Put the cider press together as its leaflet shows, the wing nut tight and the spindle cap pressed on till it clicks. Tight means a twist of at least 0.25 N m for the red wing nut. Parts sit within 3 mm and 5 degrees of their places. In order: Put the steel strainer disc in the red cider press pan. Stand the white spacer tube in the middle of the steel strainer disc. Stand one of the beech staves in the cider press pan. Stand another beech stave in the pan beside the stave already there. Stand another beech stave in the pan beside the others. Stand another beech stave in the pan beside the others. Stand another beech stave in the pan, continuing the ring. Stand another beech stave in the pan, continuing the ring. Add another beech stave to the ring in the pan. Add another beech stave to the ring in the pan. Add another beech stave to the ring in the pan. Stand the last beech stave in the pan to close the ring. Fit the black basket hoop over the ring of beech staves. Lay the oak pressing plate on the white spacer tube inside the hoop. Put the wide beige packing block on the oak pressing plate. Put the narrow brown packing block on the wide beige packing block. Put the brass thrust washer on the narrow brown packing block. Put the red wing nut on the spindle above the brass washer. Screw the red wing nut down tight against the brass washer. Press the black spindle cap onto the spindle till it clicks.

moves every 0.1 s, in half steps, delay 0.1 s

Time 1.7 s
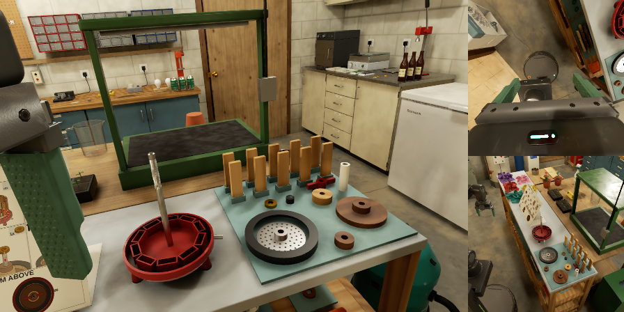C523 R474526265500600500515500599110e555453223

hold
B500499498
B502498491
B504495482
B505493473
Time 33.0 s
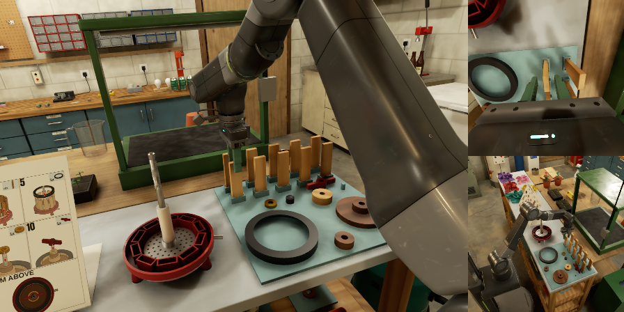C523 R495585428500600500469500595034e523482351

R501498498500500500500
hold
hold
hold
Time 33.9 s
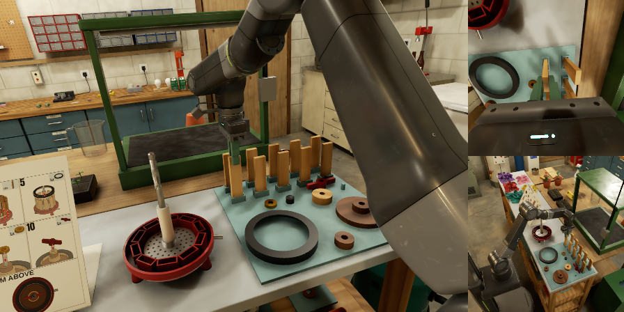C523 R495579428500600500470500595011e524480349

R458446469500522500500
R440472457500530500500
R427490450500534500500
R425494446499536502500
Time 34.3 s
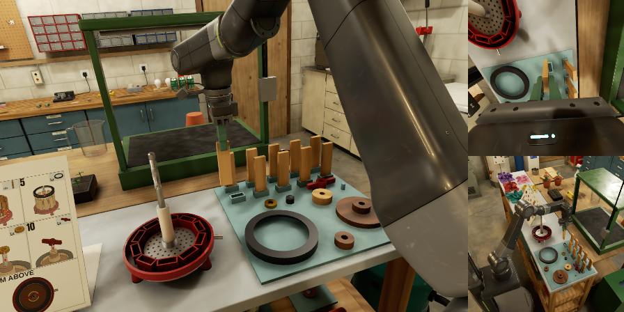C523 R486567422500600500484500599011e522476342

R424496445499538502500
R425496446500538500500
R425498446500538500500
R425498446499538502500
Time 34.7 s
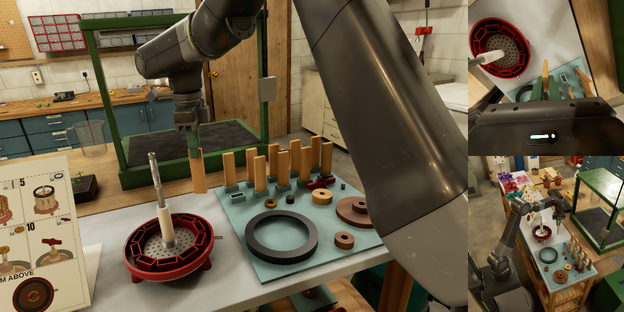C523 R470567410501600500513500599011e515476337

R425496446499538502500
R425496446500538500500
R426496445502538501500
R430498443500538500500
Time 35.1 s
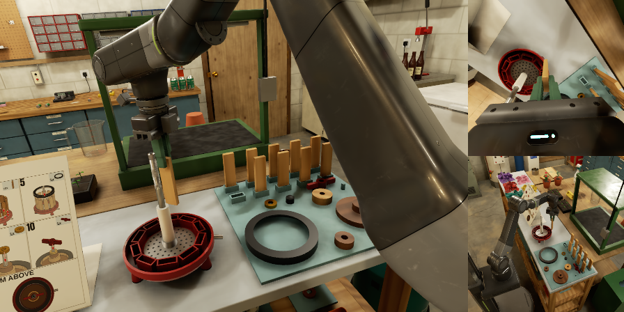C523 R453566399501600500540500591011e508477331

R436496439499538502500
R443496432499538502500
R460496423500538503500
R478498413500538500500
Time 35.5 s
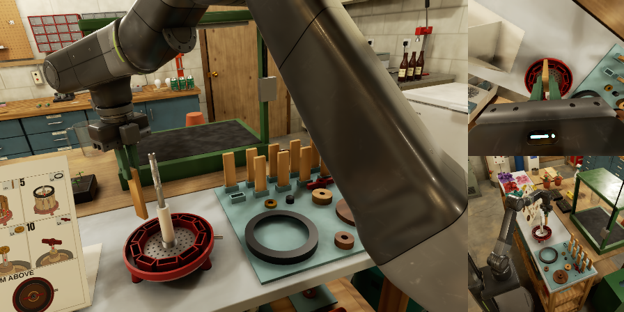C523 R438566386500600500565500576011e502478325

R493498412500536500500
R503500420500534500500
R518506443499528502500
R526512472499522502500
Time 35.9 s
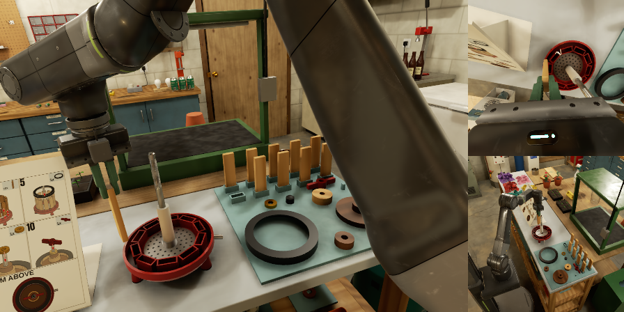C523 R435566368500600500583499556011e504473316

R530516500
R528514513500504500500
R519508512500502500500
hold
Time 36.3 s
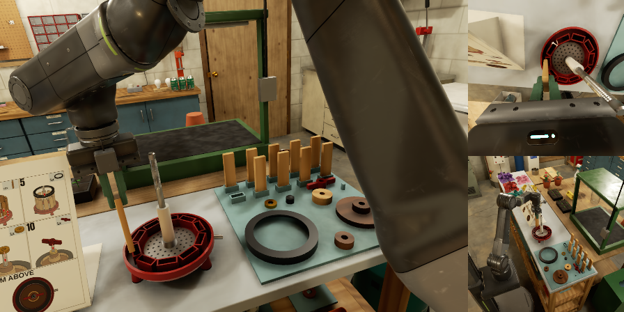C523 R440570366500600500588500547011e507471315

R503498500
hold
hold
R503502500
R503506500
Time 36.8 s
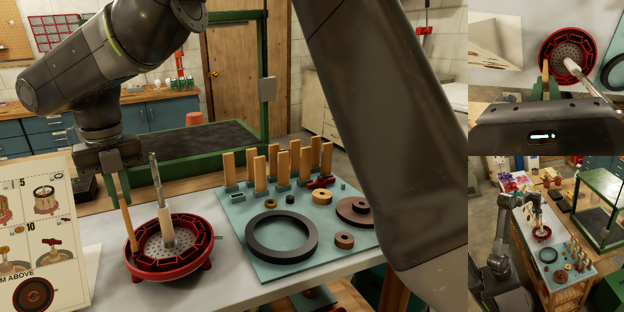C523 R441570366500600500589500546011e507471315

R503508500
R504508498
R504508498
R503510500
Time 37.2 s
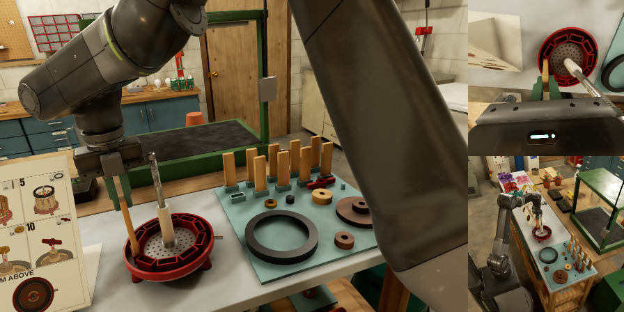C523 R441572367500600500589500546011e506472315

R503510500
R501510498
R502508497
R504508498
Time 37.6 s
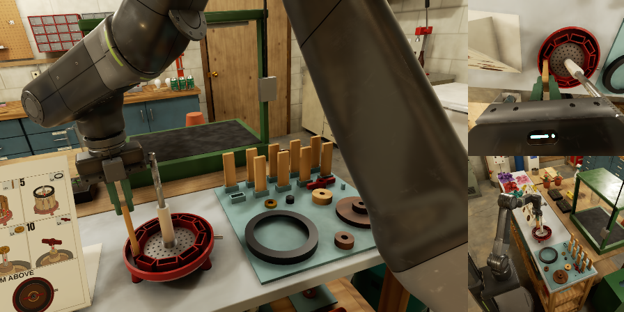C523 R441575367500600500589500546011e505472316

R503510500
R503510500
R501508498
hold
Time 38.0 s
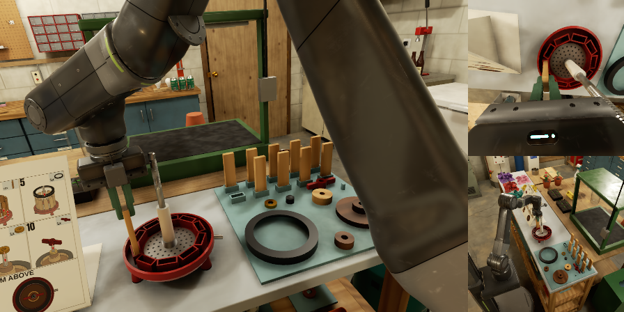C523 R441577367500600500589500546011e505473316

R503498500
hold
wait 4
R501498498500500500515
hold
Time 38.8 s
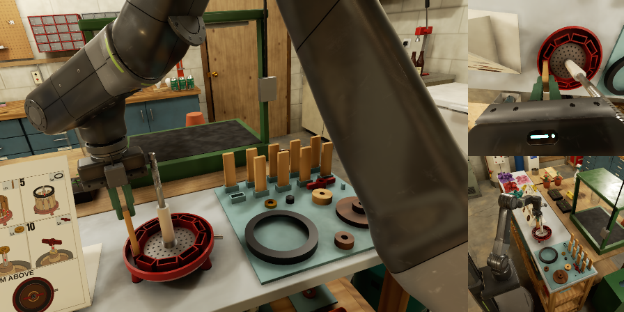C523 R441577367500600500589500546011e505473316

hold
hold
hold
hold
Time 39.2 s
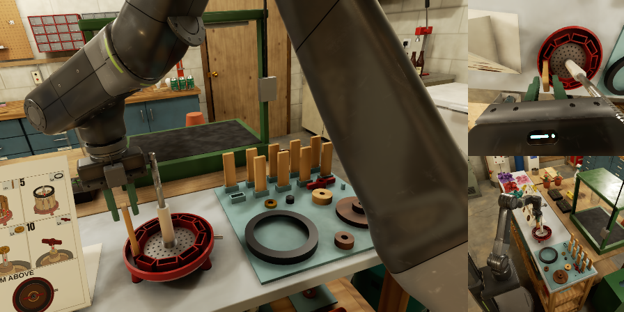C523 R441577367500600500589500546026e504473316

hold
R503482500
R500454500
R491444506500494500500
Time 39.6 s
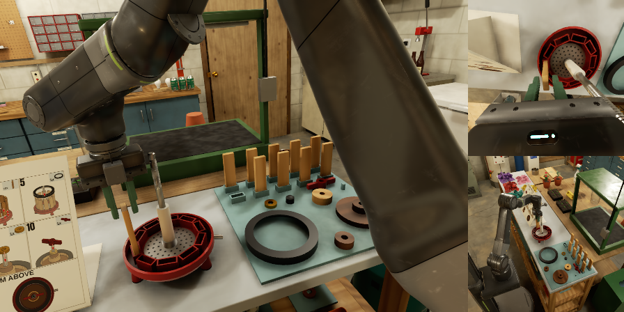C523 R441575367500600500589500546026e505473316

R476456515500486500500
R471476536500478500500
R478490559500470500508
R501498576500464500500
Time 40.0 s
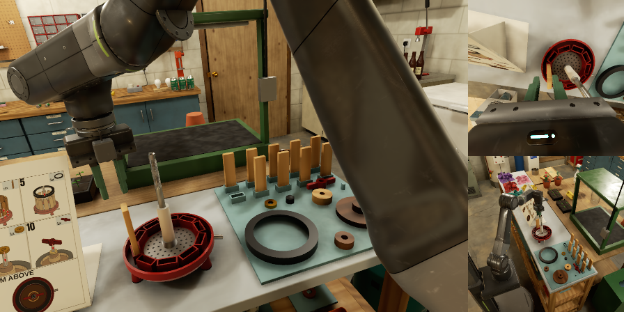C523 R436567372500600500582500557026e504474317

R526502582500462500500
R544504581502462501500
R555506576502462501500
R560506573500462500500
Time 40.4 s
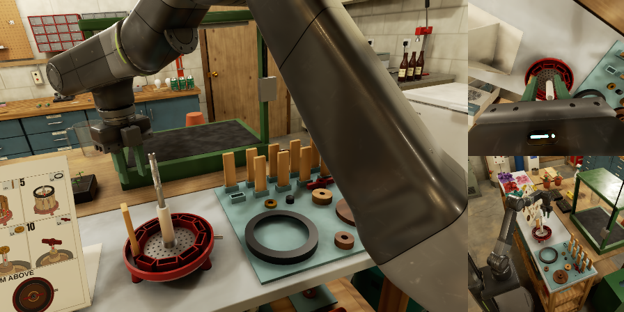C523 R441568390500600500563500578034e503478327

R564506571500462500500
R568508569502462501500
R570508570503462500500
R570508570501464498500
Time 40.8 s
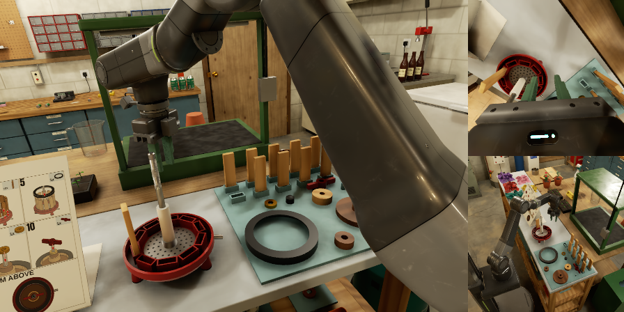C523 R455570406499600500538500593034e507479335

R568508569500464500500
R568506569500462500500
R568508569500462500500
R568508569503462500500
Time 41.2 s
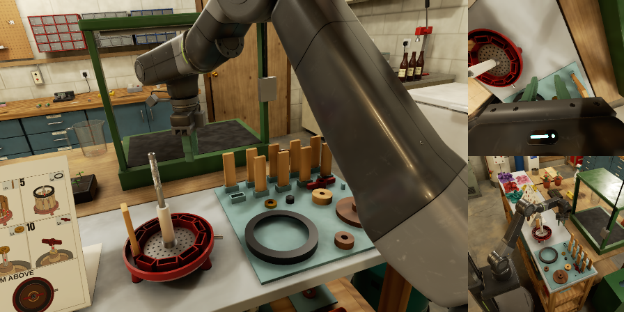C523 R470572421500600499510501599034e512482344

R568508569503462500500
R566506565500464500500
R562508561500466500500
R550506550500472500500
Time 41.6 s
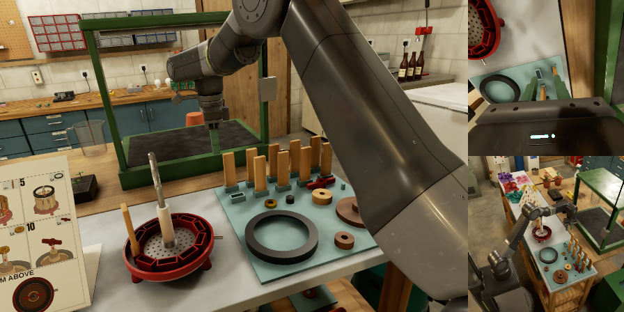C523 R484574436500600499482501598034e517487353

R536504535500480500500
R521500518503488500500
R508498506
hold
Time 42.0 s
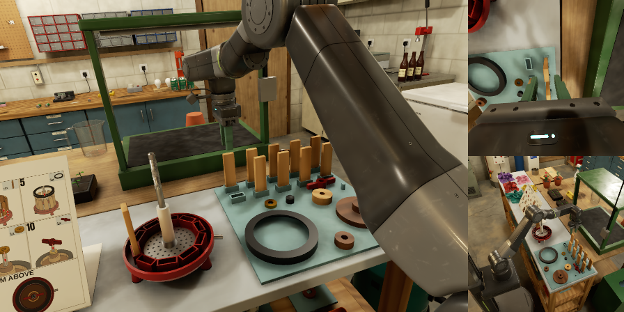C523 R490575443500600500469500595034e520490359

hold
R501524498
R501548498
R501550498
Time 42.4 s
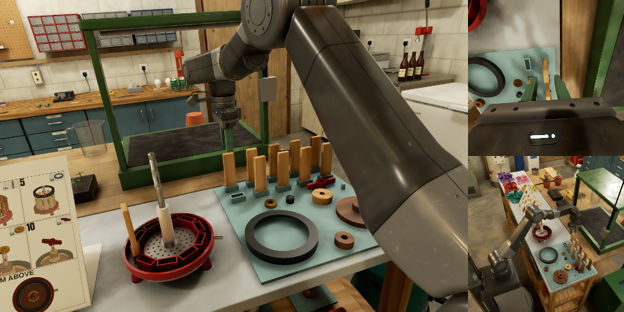C523 R490578443500600500469500595034e520491359

R501538498
R501518498
R502504497
hold
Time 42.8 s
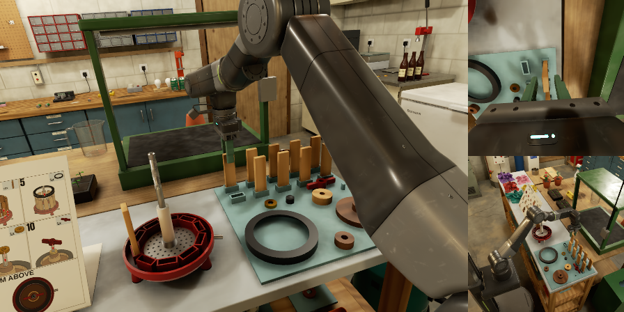C523 R490585443500600500470500595034e519493361

R503498500500500500466
hold
hold
hold
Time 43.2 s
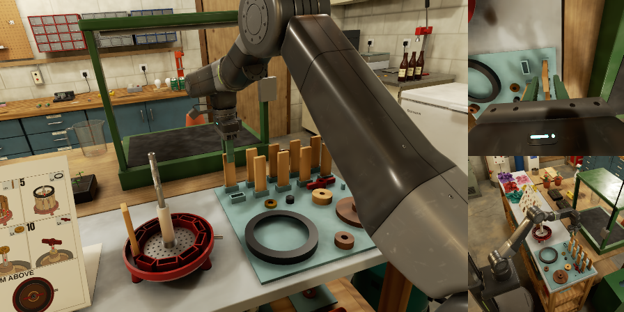C523 R490585444500600500470500595019e519493361

hold
hold
R501484498
R501456498
R498430493500498500500
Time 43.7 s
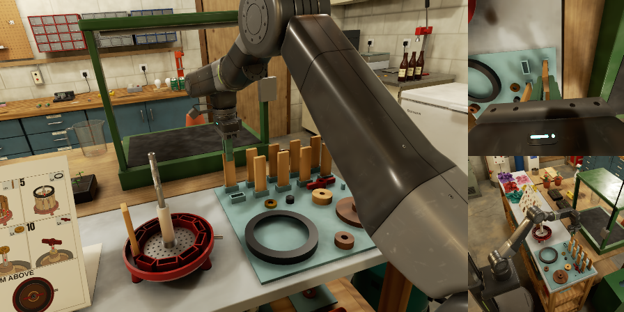C523 R490584444500600500470500595011e519493361

R489420484500494500500
R476434469500484500500
R460458453500474500500
R448480439500468500500
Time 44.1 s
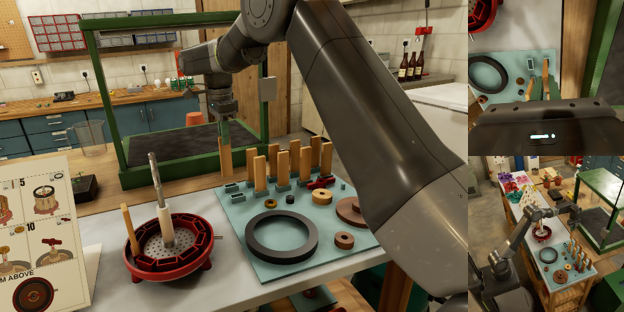C523 R488569440500600500464500593011e519488356

R442492434500464500500
R442496431499462502500
R442498431499462502500
R443496432500462500500
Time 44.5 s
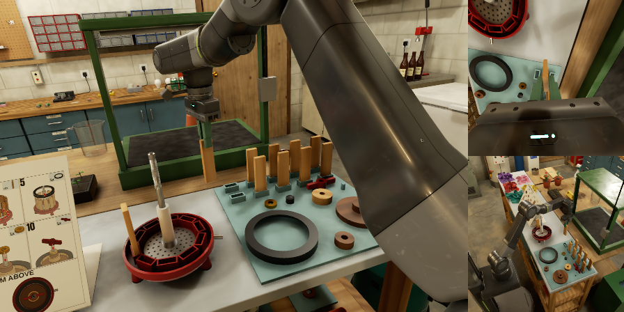C523 R475567427500600500441500581011e516482347

R442498431500462500500
R442496431500464500500
R440496433499464502500
R442498431499462502500
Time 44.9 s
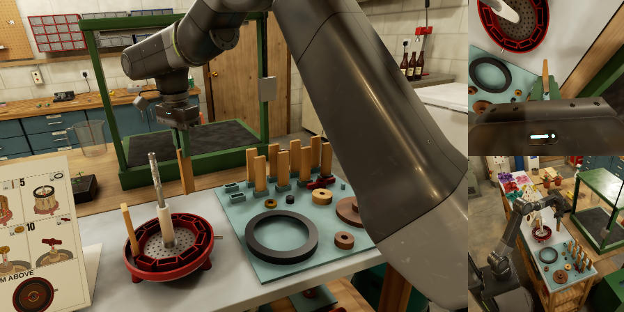C523 R462567412500600500421500561011e511479338

R443496432500462500500
R443496430500462500500
R443498430500462500500
R450502427499466502500
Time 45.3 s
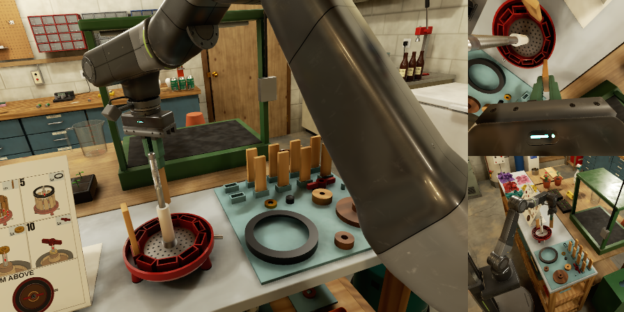C523 R449567397500600500407500536011e506478331

R459508422499474502500
R474514428500482500500
R491516446
R500510467
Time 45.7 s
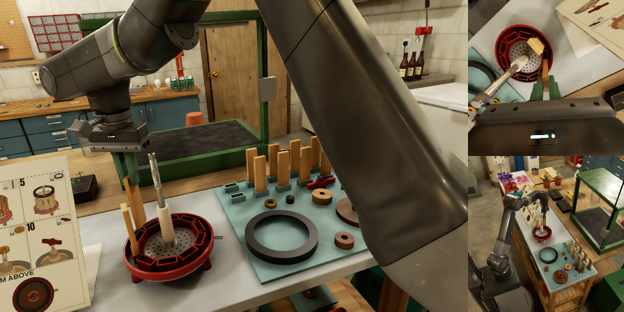C523 R439569381500600500401500516011e503476323

R502502487499500502500
R502498497
hold
hold
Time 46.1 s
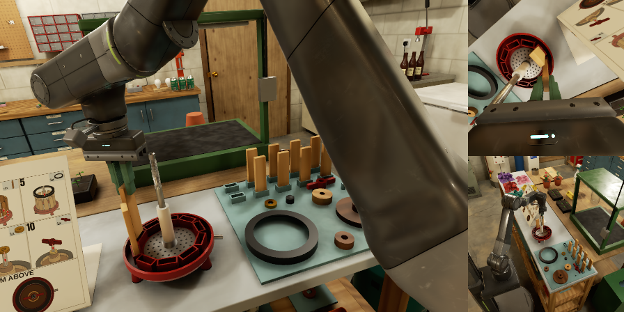C523 R439570377500600500401500515011e503475321

R503500500
R503502500
R504506501
R503508500
R503510500
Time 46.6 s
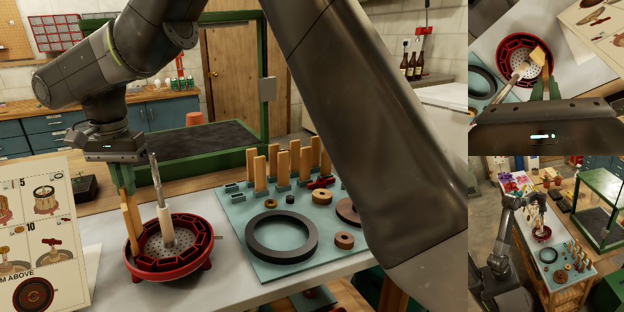C523 R439571378500600500401500515011e503476322

R504510498
R504508498
R502508497
R501510498
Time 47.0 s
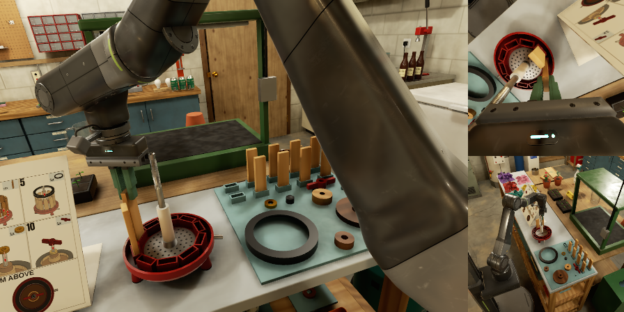C523 R439574378500600500401500515011e503476322

R503510500
R503508500
R504508498
R502510497
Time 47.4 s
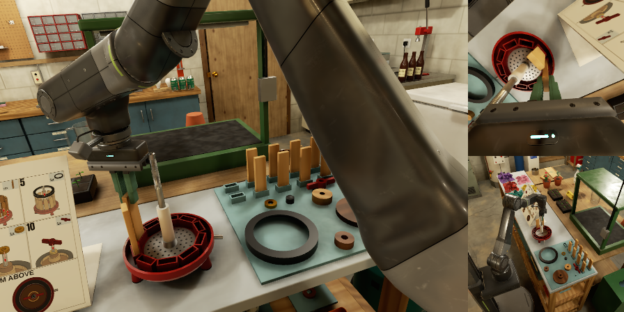C523 R439576378500600500401500515011e502477322

hold
R503498500
R503498500
hold
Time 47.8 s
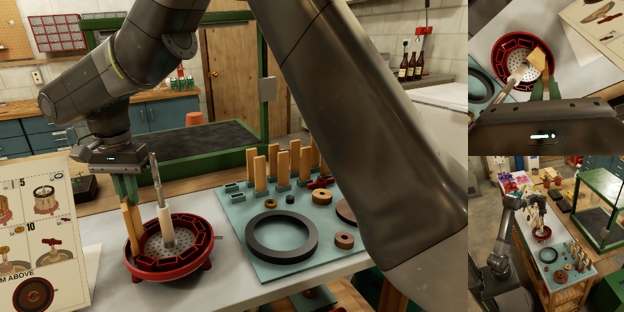C523 R439577378500600500401500515011e501477323

hold
hold
hold
R501498498500500500515
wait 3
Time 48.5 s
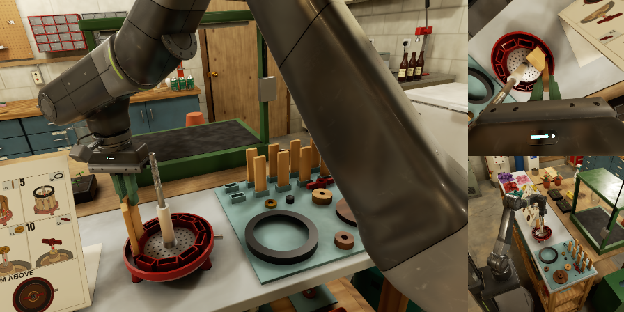C523 R439577378500600500401500515011e501477323

hold
hold
R504496498
R504474498
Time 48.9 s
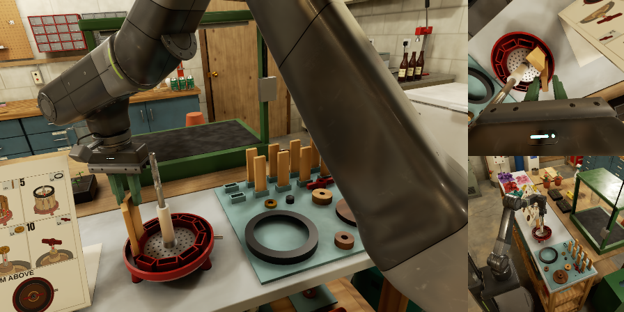C523 R439577378500600500401500515026e501477323

R504446501
R514436508500506500500
R530446520500512500508
R552470537500522500500
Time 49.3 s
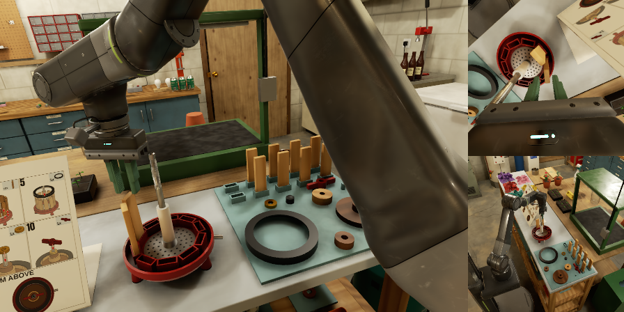C523 R440568378500600500401500516026e505475321

R575494554500530500500
R588508563500536500500
R591512566500538500500
R592512564500538500500
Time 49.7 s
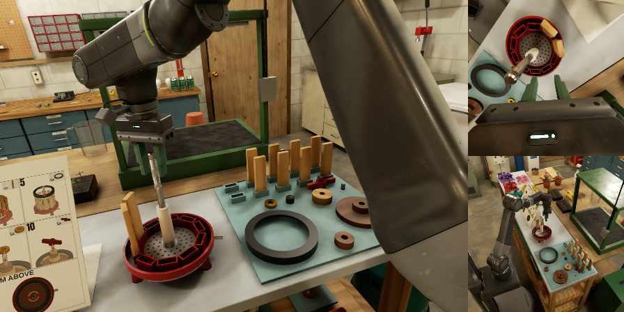C523 R454566389500600500407500537034e512472325

R592512564501538498500
R592512567501540498500
R592512567500540500500
R592512567500538500500
